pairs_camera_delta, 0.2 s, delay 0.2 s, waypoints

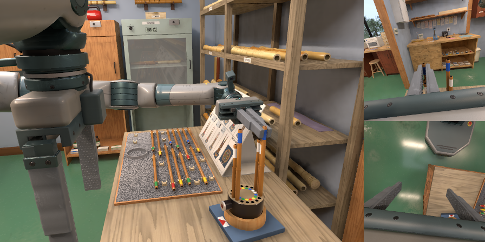R -133 118 331, 3 95 31, -14 -31 94, 128. L 200 26 611, 23 45 -86, -97 11 -21, 9. Base. Camera 489, -3 -95 -31

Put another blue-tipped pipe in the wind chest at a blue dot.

R: position x=+0 y=+0 z=+0 rotation rx=+0.0 ry=+0.0 rz=-0.1 | L: position x=+1 y=+1 z=+0 rotation rx=+0.2 ry=-0.1 rz=+0.2 grip=+8 | base forward=+0 left=+0 turn_left=+0.0
